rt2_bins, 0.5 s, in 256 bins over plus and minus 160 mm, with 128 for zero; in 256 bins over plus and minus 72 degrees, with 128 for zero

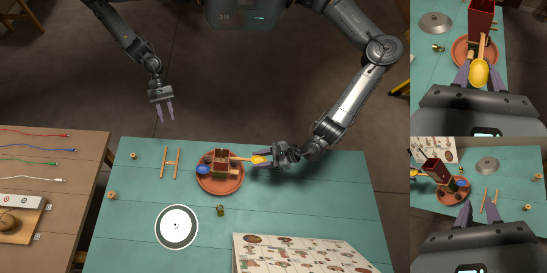R 453 -275 200, 77 28 -58, 35 -94 0, 32. L 581 85 136, 2 -82 -57, -100 0 -2, 40. Base. Camera 953 -59 995, -47 -7 -88, -9 100 -3

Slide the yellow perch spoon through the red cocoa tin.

0 128 128 128 128 128 128 169 128 96 128 128 128 128 167 128 128 128
